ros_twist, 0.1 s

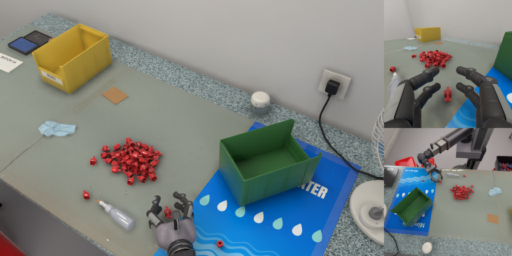R 283 620 55, -71 66 -24, 68 73 -1, 32, tips 18 -24 147, 18 24 147, -18 24 147, -18 -24 147. Camera 630 196 899, -38 58 -72, 84 55 0

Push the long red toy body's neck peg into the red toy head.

twist: {linear: {x: 0.001, y: 0.001, z: -0.017}, angular: {x: 0.00, y: 0.00, z: 0.00}}
gripper: {position: 0.032}
thumb: {thumb_x: 0.000, thumb_y: 0.000, thumb_z: 0.000}
index: {index_x: 0.000, index_y: 0.000, index_z: 0.000}
middle: {middle_x: 0.000, middle_y: 0.000, middle_z: 0.000}
ring: {ring_x: 0.000, ring_y: 0.000, ring_z: 0.000}
